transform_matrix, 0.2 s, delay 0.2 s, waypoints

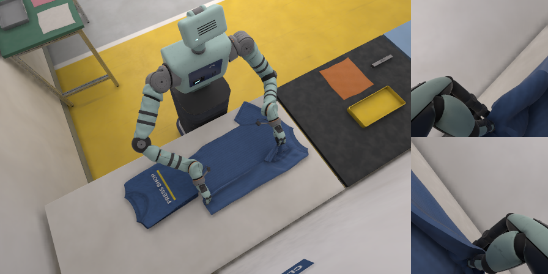R 631 -280 854, 50 -14 -86, 86 0 50, 0, tips 10 31 105, 18 39 104, 3 39 105. L 556 209 914, 44 0 -90, -90 0 -44, 0, tips 13 -27 104, 18 -39 105, 3 -36 104. Base. Camera 727 -313 2051, -33 15 -93, 47 88 -3
right matrix: 0.074 0.865 0.497 0.631 0.990 -0.003 -0.142 -0.280 -0.121 0.503 -0.856 0.854; gripper: 0.000; thumb: 0.010 0.031 0.105; index: 0.018 0.039 0.104; middle: 0.003 0.039 0.105
left matrix: 0.000 -0.897 0.441 0.556 -1.000 0.000 -0.001 0.209 0.001 -0.441 -0.897 0.914; gripper: 0.000; thumb: 0.013 -0.027 0.104; index: 0.018 -0.039 0.105; middle: 0.003 -0.036 0.104
base: 0.000 0.000 0.000

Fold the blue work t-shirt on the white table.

right matrix: 0.068 0.869 0.490 0.631 0.990 0.001 -0.140 -0.280 -0.122 0.495 -0.860 0.854; thumb: 0.017 0.065 0.088; index: 0.014 0.019 0.092; middle: 0.004 0.029 0.099
left matrix: 0.000 -0.874 0.486 0.523 -1.000 -0.002 -0.005 0.209 0.005 -0.486 -0.874 0.872; thumb: 0.017 -0.057 0.091; index: 0.015 -0.019 0.093; middle: 0.005 -0.028 0.099
